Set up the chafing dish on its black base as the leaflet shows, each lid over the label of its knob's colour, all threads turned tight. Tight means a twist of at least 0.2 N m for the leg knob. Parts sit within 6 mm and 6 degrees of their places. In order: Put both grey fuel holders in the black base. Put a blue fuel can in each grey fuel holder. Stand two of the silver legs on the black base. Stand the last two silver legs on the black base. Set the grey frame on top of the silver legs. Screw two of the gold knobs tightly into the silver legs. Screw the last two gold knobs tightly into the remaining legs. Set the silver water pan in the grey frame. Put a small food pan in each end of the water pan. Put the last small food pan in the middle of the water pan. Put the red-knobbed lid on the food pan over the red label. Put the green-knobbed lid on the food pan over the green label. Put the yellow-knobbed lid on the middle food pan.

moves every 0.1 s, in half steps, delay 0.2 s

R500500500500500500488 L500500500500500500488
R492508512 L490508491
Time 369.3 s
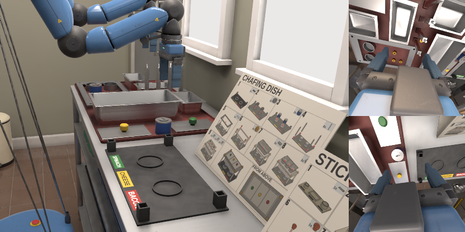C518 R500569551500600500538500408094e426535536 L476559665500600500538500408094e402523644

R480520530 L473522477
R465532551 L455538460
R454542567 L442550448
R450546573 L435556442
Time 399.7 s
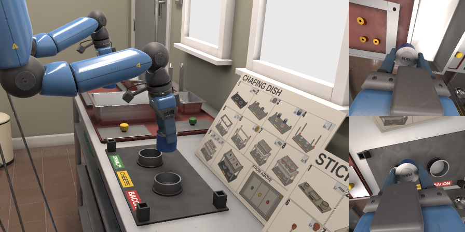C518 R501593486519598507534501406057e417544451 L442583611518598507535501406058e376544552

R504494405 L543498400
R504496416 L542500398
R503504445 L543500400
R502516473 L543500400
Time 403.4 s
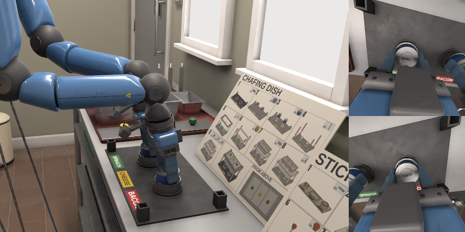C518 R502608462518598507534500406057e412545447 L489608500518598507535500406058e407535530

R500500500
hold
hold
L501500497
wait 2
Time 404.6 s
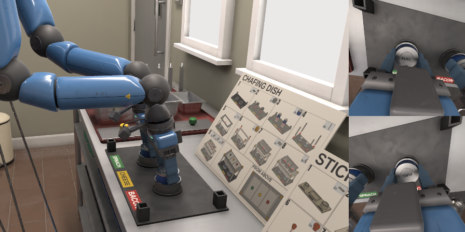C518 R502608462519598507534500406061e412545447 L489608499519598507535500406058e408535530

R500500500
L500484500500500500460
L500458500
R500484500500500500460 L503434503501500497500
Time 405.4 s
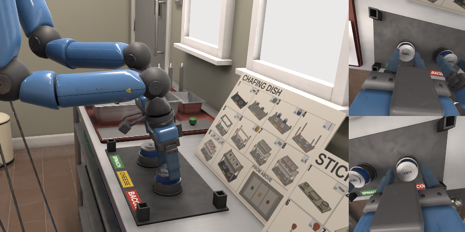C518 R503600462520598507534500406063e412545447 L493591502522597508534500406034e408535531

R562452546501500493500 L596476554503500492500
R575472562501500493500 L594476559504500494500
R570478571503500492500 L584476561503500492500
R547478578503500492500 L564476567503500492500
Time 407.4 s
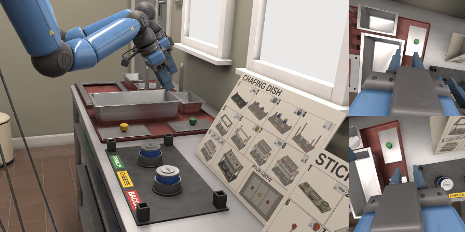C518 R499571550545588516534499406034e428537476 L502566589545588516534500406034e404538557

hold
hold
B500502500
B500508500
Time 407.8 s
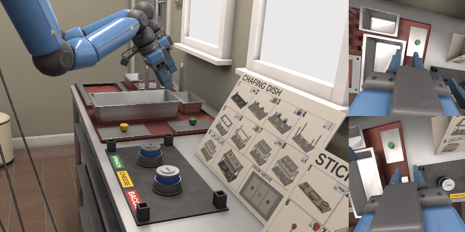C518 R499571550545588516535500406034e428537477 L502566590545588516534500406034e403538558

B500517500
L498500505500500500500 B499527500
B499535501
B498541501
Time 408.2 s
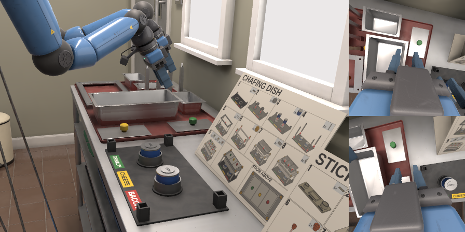C518 R497571556545588517535500406034e426537483 L500565595545588517534500406034e400538564

B498546501
B498551500
B499553500
B499554501
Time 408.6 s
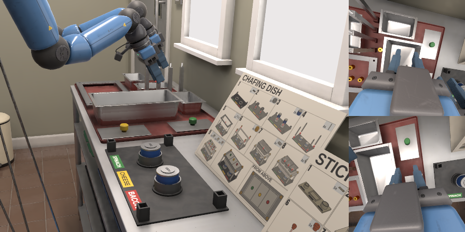C518 R489571576545588516535500406034e418537502 L492566615545588516534500406034e393538583

B498553501
B498552501
B499549501
B499544501
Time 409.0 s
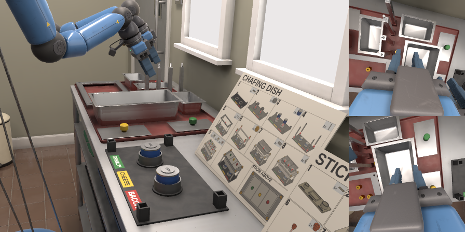C518 R480571599545588516535500406034e410537524 L483566638545588516535500406034e384538605

B499537500
B499530500
B499523500
B499514500
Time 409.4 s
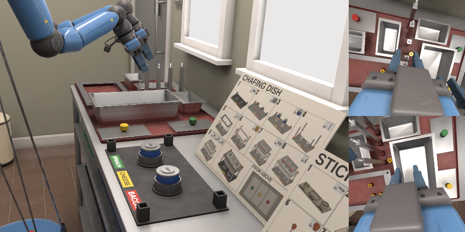C518 R474571614545588516535499406034e405537538 L477566653545588516535499406034e379538618

B500505500
hold
hold
hold
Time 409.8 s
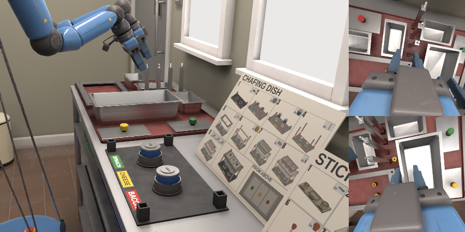C518 R472571619545588516535499406034e402537544 L475566658545588516535499406034e376538625

hold
hold
R496494532501500497500 L502492525501500497500 B500500500
R497488560502500495500 L506482547502500495500
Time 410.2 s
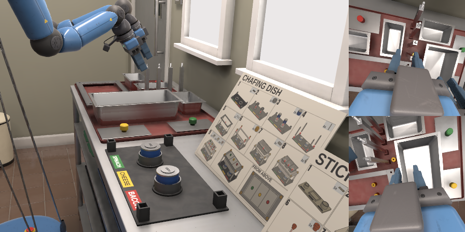C518 R473571618545588517535500406034e402537544 L476566657545588517535500406034e376538624

R498482583503500492500 L510474567502500495500
R497480598504500490500 L512470582502500495500
R497484598504500490500 L513468590503500492500
R495492582503500492500 L510470587503500492500
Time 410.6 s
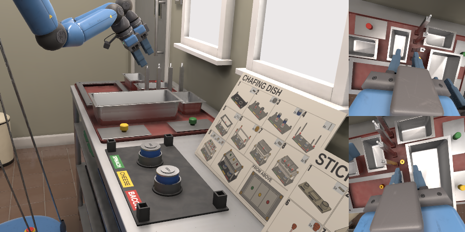C518 R472568632549585518535500406034e404533551 L477561668548586518535500406034e379537628

R495508550 L507476569503500492500
R497522519 L506480545
R500518500 L503488518
R500506496 L501494502
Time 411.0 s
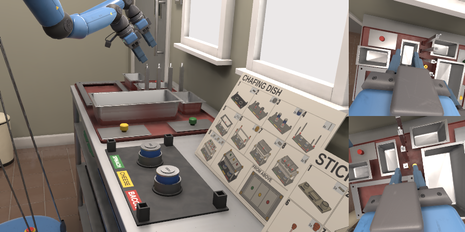C518 R471569647553583519535499406034e406525564 L480555687553583519534500406034e383533637

hold
hold
hold
hold
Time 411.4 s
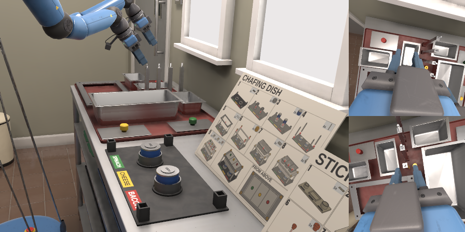C518 R472570647553583520535500406034e406525563 L480555687553583520534500406034e384533637

L498500501
R498500501
hold
R500498500
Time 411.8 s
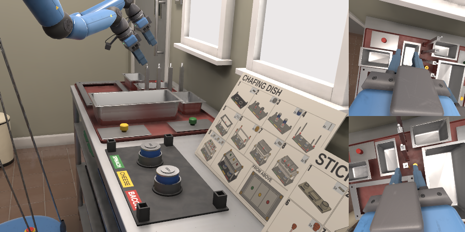C518 R471570647553583520535500406034e406525563 L480555687553583520535500406034e384533637

L500500500
hold
R506506504
R519518509
R527528513
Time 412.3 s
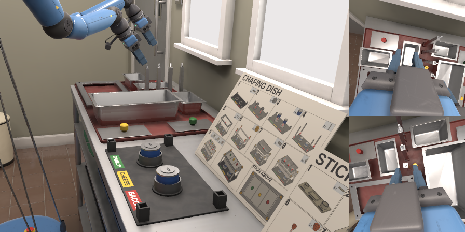C518 R471570647553583520535500406034e406525563 L480555687553583520535500406034e384533637

R527536513
R517538510500498500500
R506532504
R500522500
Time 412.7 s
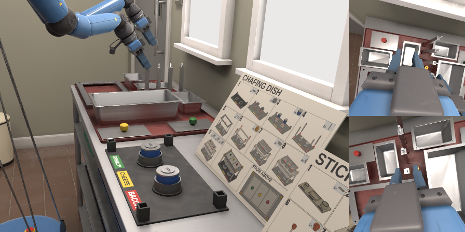C518 R477577650553583519535500406034e410520568 L480555687553583520535500406034e384533637

hold
R500500500502500499500
hold
R500500500500500500473
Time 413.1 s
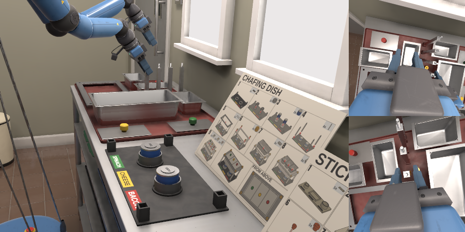C518 R477581650553583520536500407034e410520568 L480555687553583520535500406034e384533637

hold
hold
hold
hold
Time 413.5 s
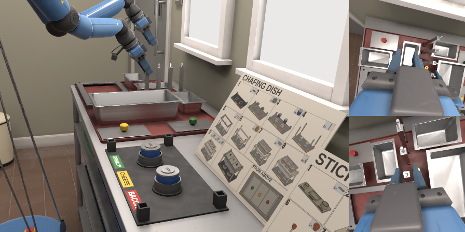C518 R477581650553583520536500407034e410520568 L480555687553583520535500406034e384533637

hold
hold
hold
R499488498
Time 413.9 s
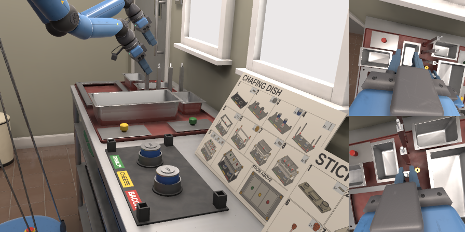C518 R477581650553583520536500407015e410520568 L480555687553583520535500406034e384533637

R499470498
R500450500
R500436500
R501428493
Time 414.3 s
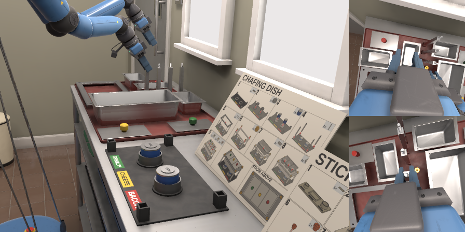C518 R477577650553583520536500407015e410521568 L480555687553583520535500406034e384533637

R506426482
R516440459 L501502487
R527462428 L504510464
R534482410 L507518439
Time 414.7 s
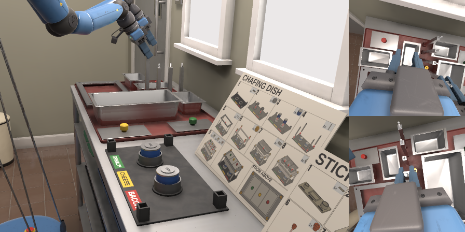C518 R478562647553583520536500407015e409522566 L480555687553583520535500406034e384533637

R537488400 L511522416
R535490401 L512524404
R534490404 L512526404
R530492416 L508528414
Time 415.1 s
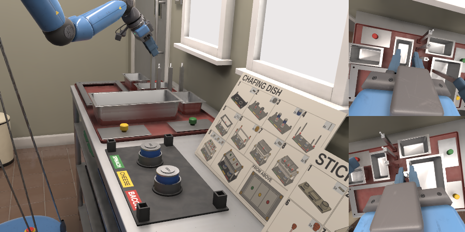C518 R485557628552583521536500407015e410529554 L482559672553583520535500406034e381535631

R522494437 L507528428
R513496462 L505532450
R505496487 L503534477
L501526493
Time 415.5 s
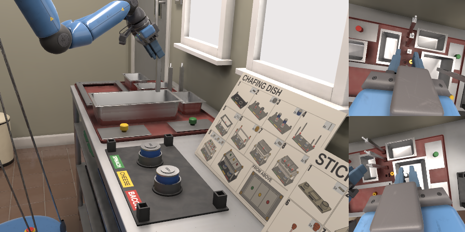C518 R491556610553583521536500407015e409535543 L484566654553583520535501406034e378538623

L500512500
R500500500 L498502501
L497498499500498500500
hold
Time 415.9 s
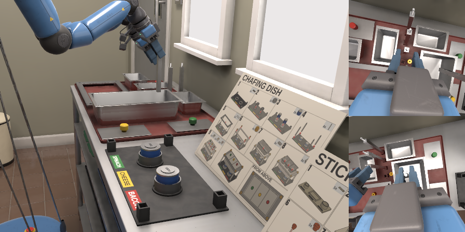C518 R492556611553583520536500407015e409535543 L484570653553583520535500406034e377538622

hold
hold
L514512507500502500500
L526526511
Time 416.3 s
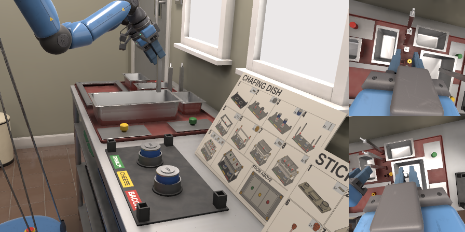C518 R492556610553583520536500407015e410535543 L484570653553583520535500406034e377538622

L528534510
L523536508499502498500
L512534504
L503528501
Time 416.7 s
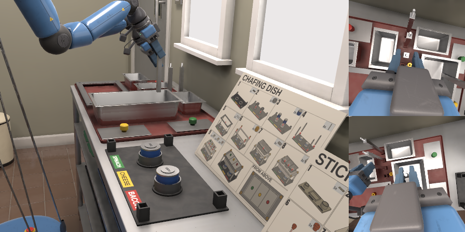C518 R492556610553583520536500407015e410535543 L489576655553583520534500406034e381537623

L500516500
hold
hold
L499498498500500500474
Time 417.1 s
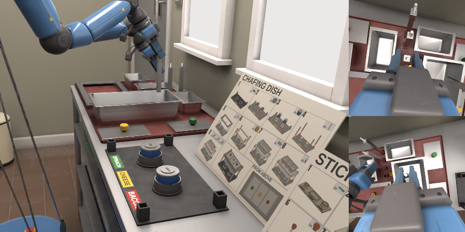C518 R492556610553583520536500407015e410535543 L490581655553582519534500406034e381536624

hold
hold
hold
hold
hold
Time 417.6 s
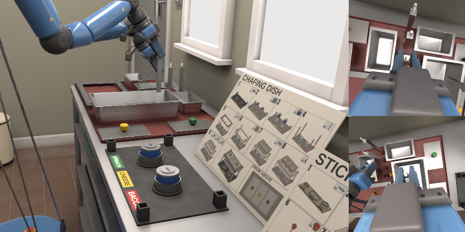C518 R492556610553583520536500407015e410535543 L490581655553582519534500406016e381537624

R500498496 L500496500
R507498475 L500480500
R514498451 L500458500
R523498425 L499440498
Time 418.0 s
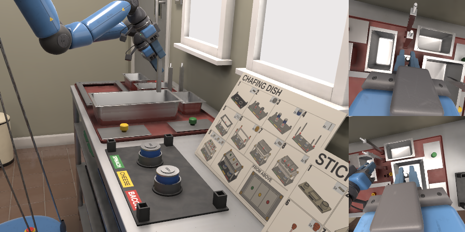C518 R493556608553583520536500407015e409535542 L490580655553582519534500406015e381536624

R529498408500502500500 L498430496
R530498401 L502426484
R530500401 L506428467
R531500403 L510450440
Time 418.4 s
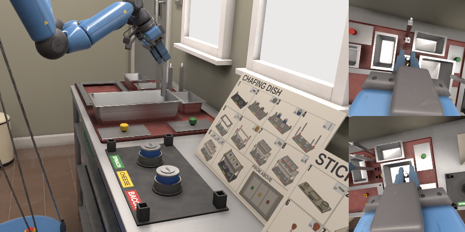C518 R499556590553583520535500406015e409538533 L490565654553582519534500406015e383536624

R532498405 L512474415
R533498402 L515486401
R532498400 L516488396
R531498403499502498500 L516488396
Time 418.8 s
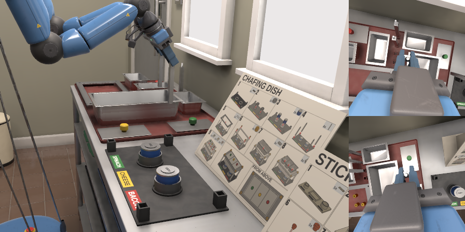C518 R506556568552583520535500407015e408540525 L493558637553582519534500406015e386535618

R529500408 L514490403
R522500428 L512492424
R514498451 L508492445500502500500
R507498475 L502496473
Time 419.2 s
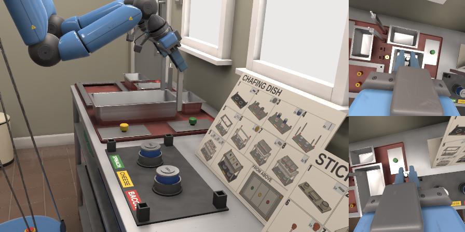C518 R512556550553582520535500406015e409540521 L496556618553582519534500406015e388533612

hold
hold
L498498501
hold
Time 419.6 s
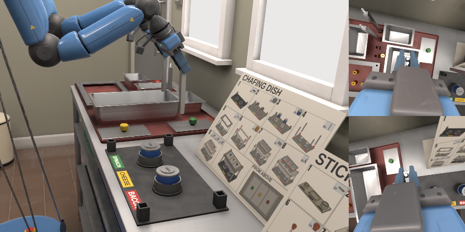C518 R513556545553582520535500406015e410540519 L497556612553582519533500406015e390533609

hold
L499498498
hold
hold
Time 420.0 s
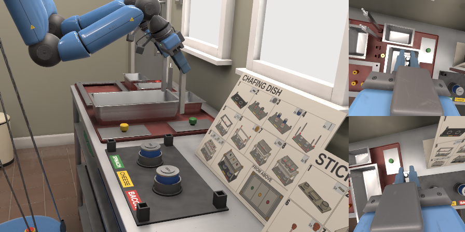C518 R513556545553582519535500406015e410540519 L497555612553582519533500406015e390533609

hold
B499498500
B497491500
B493481500
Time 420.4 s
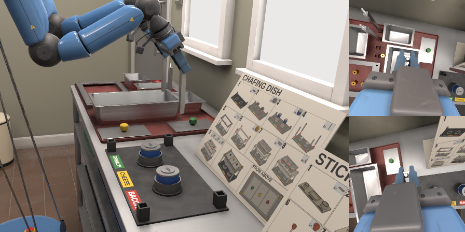C518 R513556545553582519535500406015e410540519 L497556612553582519533500406015e390533609

B490471500
B487464501
R499498487 L499494487 B485460501
B485459500
